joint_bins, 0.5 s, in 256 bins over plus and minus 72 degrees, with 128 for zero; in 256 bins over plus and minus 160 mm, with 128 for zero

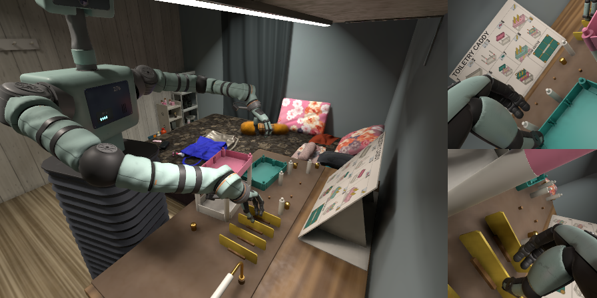R joints 72 28 -82 56 100 -33 -35, 622 -46 869, 33 -9 -94, 28 96 1, 23, tips 13 21 105, 18 57 105, 3 57 106. L joints 48 70 -44 89 97 -55 11, 567 325 999, 8 -5 -100, -87 48 -9, 30, tips 13 -18 104, 17 -61 105, 3 -60 105. Torso joints 308. Base. Camera 716 -581 1374, -31 84 -44, 94 33 -2

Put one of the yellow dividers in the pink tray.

123 122 131 118 130 129 118 36 128 133 128 128 124 128 128 123 128 128 128 128 128 128 128 128 95 128 128 128 128 128 128 128 128 128 128 128 128 128
